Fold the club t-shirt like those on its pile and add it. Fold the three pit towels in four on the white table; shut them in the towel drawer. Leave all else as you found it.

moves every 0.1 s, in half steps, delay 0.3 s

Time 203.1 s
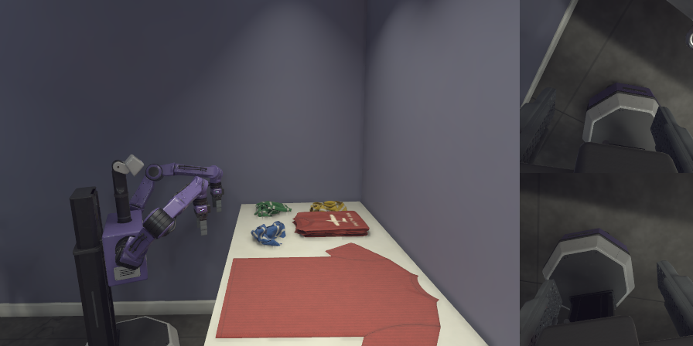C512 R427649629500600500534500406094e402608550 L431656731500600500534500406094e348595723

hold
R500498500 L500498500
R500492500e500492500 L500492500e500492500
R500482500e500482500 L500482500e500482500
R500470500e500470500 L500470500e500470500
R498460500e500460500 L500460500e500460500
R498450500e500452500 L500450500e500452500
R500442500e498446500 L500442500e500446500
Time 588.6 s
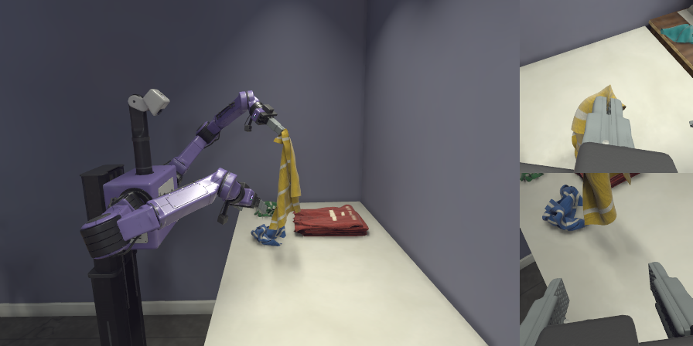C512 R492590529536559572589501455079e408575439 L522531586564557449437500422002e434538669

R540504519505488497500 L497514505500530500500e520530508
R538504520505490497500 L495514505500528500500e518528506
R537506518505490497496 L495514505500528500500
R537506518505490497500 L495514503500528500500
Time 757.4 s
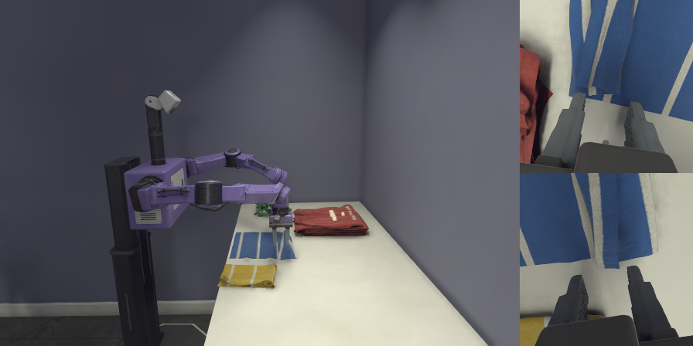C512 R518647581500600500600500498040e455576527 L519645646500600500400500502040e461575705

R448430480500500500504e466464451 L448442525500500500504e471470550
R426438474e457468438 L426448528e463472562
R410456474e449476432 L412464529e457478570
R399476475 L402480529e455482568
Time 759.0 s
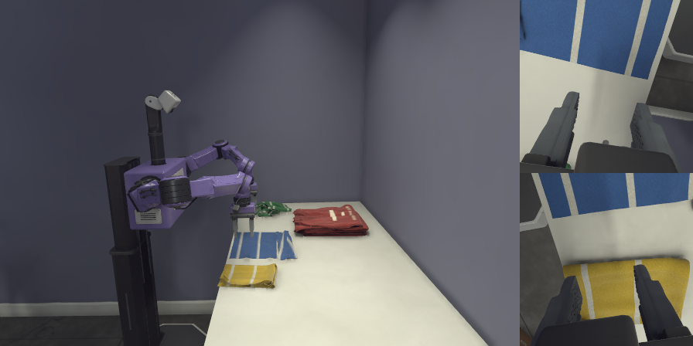C512 R480633572500600500600500498052e434566503 L481633656500600500400500502052e443566730

R470546540501500498500e521518511 L470546495500500498500e499524506
R463558552e529520518 L461558493e500530508
R457568560501500496500e535522527 L457566492499500496500
R455572560e541524533 L455572492
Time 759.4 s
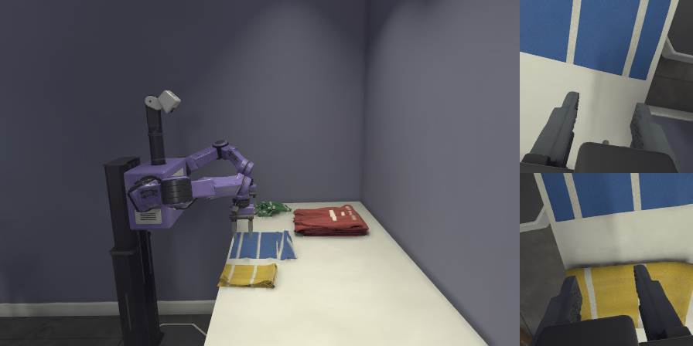C512 R478636574500600500600500498052e434566503 L480636656500600500400500502052e443566730

R459580553 L459580493499500496500
R467582541501500498500 L466584496
R477574526 L477574497
R487558515 L485558497
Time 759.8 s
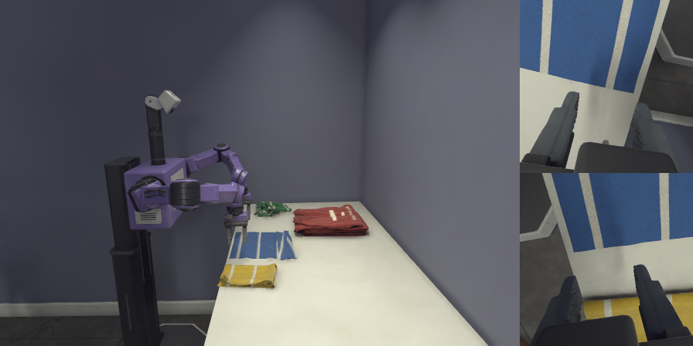C512 R471647583502600500600498498052e440570507 L473647655502600500400502502052e443571731

R493538506 L494536499
R497524503 L498524499e502516501
R498514500 L500514500
R500512500 L500512500
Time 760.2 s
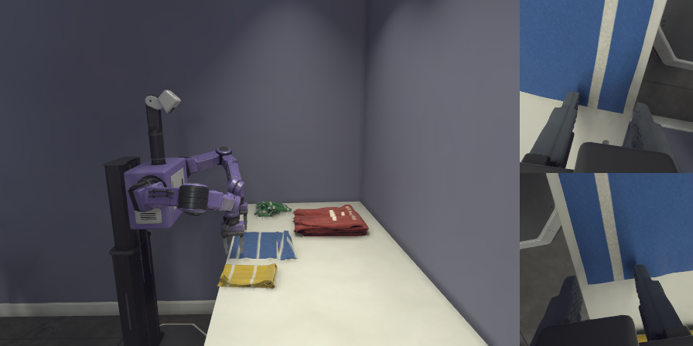C512 R468659588503600500600497498052e445574512 L469659654503600500400503502052e445576731

R500512500 L500512500
R500512500 L500512500
hold
hold
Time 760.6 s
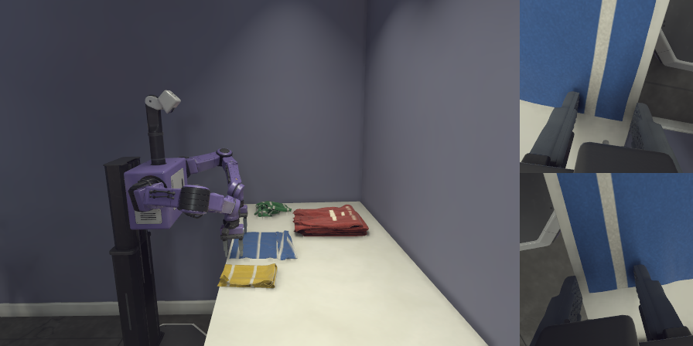C512 R467662588503600500600497498052e446576512 L469662654503600500400503502052e446578731

hold
hold
R504500499500500500492 L502500500500500500492
R508500498500500500485 L506500501500500500485
R510500500 L510500500
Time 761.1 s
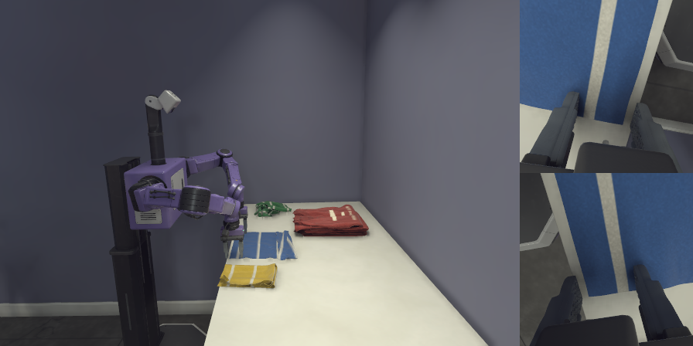C512 R467663588503600500600497498052e446577512 L469663654503600500400503502052e446579730

R510500500500500500492 L512500499500500500490
R511500502e503506503 L512500499500500498490
R510500500500500498492e500508500 L510500500500500498494
R510500500 L510500500
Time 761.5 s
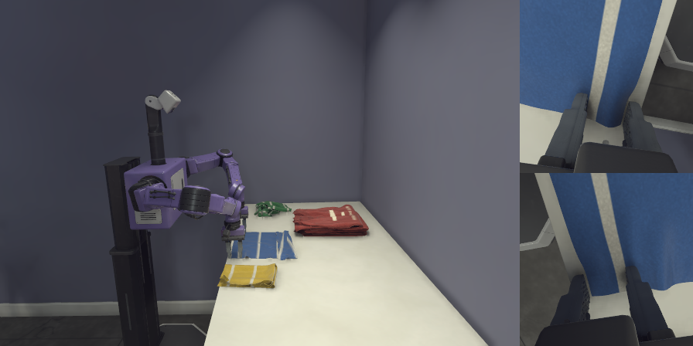C512 R468663588503600500600497498037e446577512 L470663655503600500400503502037e446579730

R512500499500500500492 L510500500500500500493
R512500499 L512500499
R512502499500500500495 L512500499500500500494
R510502500 L513500501
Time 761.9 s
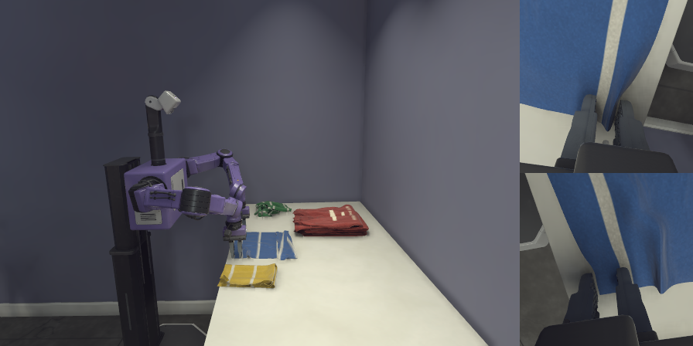C512 R470663588504600500600496498013e446578513 L472663654504600500400504502014e446579730

R510500500500500500495 L511500502500500500495
R508500500 L508500500
R508502500
L504500499
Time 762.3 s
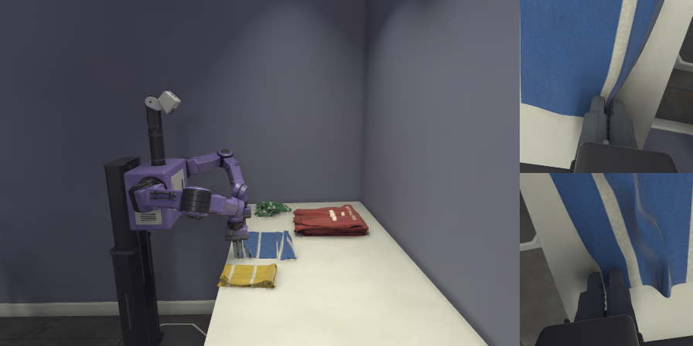C512 R472663588503600500600497498000e446578513 L474663654504600500400504502003e447579729

hold
hold
L500502500
hold
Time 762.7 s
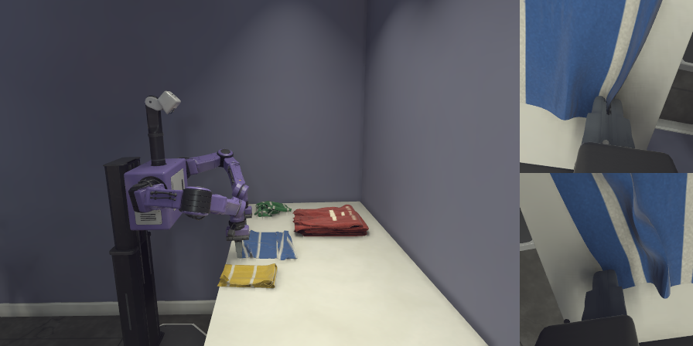C512 R473663588503600500600497498000e447578513 L475663654504600500400504502003e447579729

hold
R500486500500500502513
R500472500499500504540
R506462499499500504540
R512464499499500504522
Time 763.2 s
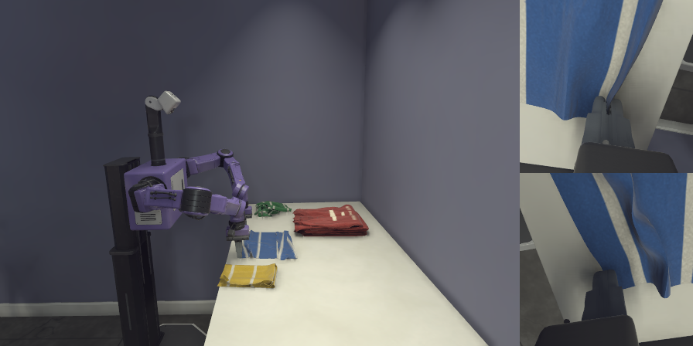C512 R473663588503600500600497498000e447578513 L475663654504600500400504502003e447579729

R516470498
R516478498500500502500
hold
hold
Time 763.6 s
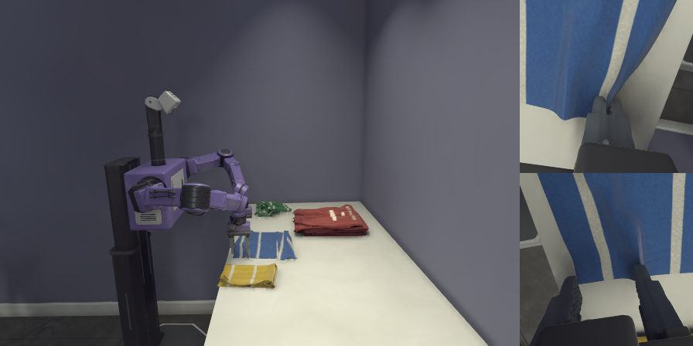C512 R474657588501600500600499498052e446575513 L475663654504600500400504502003e447579729

R502498500
hold
hold
R479520505e501514498
R459536510e504522499
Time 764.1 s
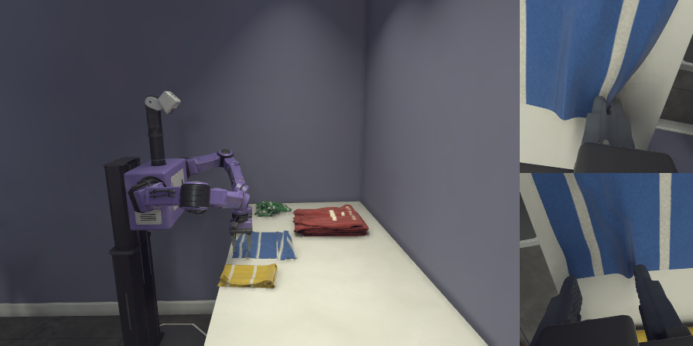C512 R476655588500600500600500498052e446573514 L475663654504600500400504502003e447579729

R459540510
R475528506
R491518504
R498514500
R500512500
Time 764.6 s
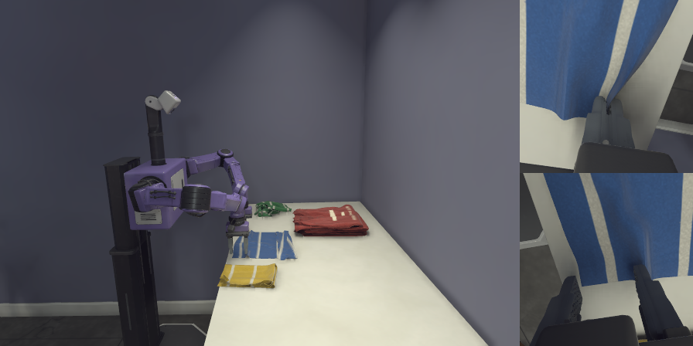C512 R472659588500600500600500498052e447576514 L475663654504600500400504502003e447579729

R500510500
R500508500
hold
hold
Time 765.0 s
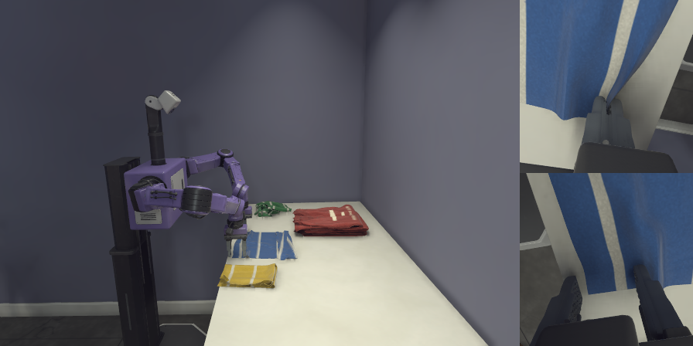C512 R470662589500600500600500498052e447577514 L475663654504600500400504502003e447579729

R500502500500500502500
hold
hold
hold
R504502501500500500492
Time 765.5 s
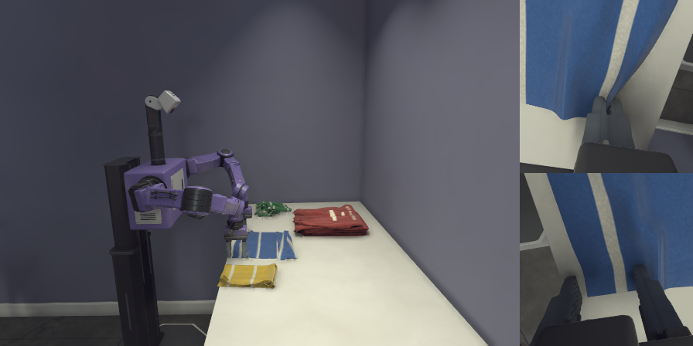C512 R470663589500600500600500498052e447578514 L475663654504600500400504502003e447579729

R508502500500500500485
R510502500
R510502500500500502490
R510502500500500502490
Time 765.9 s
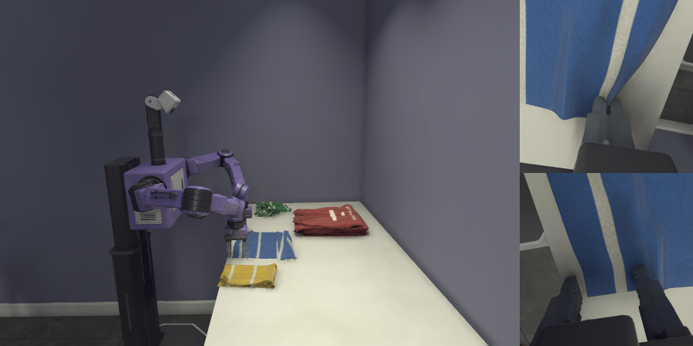C512 R471663589500600500600500498039e447578514 L475663654504600500400504502003e447579729

R513502501500500500494
R513502501
R513502501500500500493
R512502499
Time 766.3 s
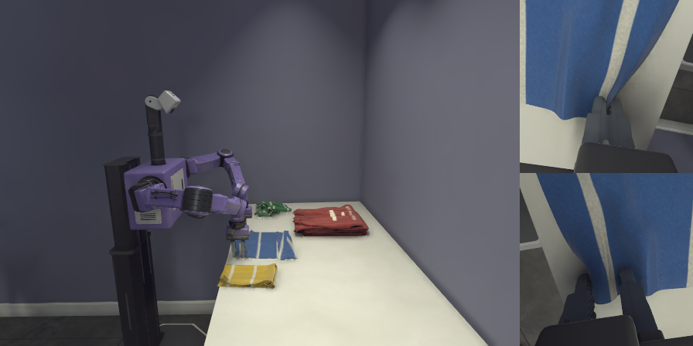C512 R472663589500600500600500498021e448578515 L475663654504600500400504502003e447579729

R512502499500500500494
R512502499
R510502500500500500494
R508502500500500500494
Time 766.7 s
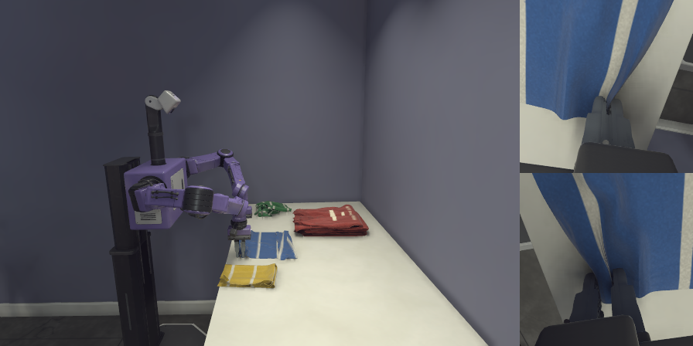C512 R474663589500600500600500498012e448578515 L475663654504600500400504502003e447579729

R506502501500500500494
hold
R504502499
hold
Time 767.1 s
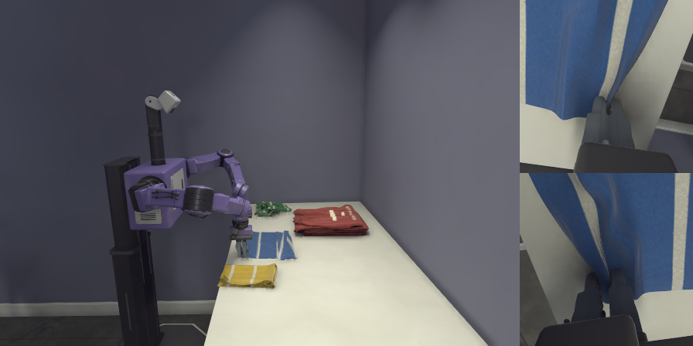C512 R476663589500600500600500498011e448578516 L475663654504600500400504502003e447579729

hold
hold
hold
R500500500
hold
R500498500
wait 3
R500486500 L500488500500500502500
